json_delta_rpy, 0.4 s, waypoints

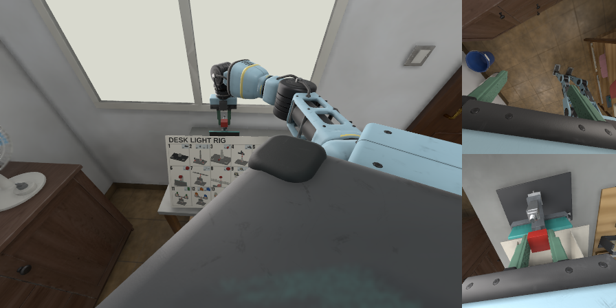R 535 -536 1029, -3 3 -100, -76 -65 0, 32. L 348 479 1215, 0 0 -100, 0 -100 0, 110. Base. Head -49 43. Camera 78 -62 1441, 48 -55 -68, -75 -66 0

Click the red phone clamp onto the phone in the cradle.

{"right": {"position": {"x": 1.5, "y": -0.4, "z": -5.4}, "rotation": {"roll": -0.1, "pitch": -0.2, "yaw": 0.0}, "grip": 0.00}, "left": {"position": {"x": -0.9, "y": -0.5, "z": 0.3}, "rotation": {"roll": -0.1, "pitch": -0.1, "yaw": 0.0}}, "base": {"forward": 0.0, "left": -0.2, "turn_left": 0.0}, "head": {"pan": 0.1, "tilt": 0.0}}
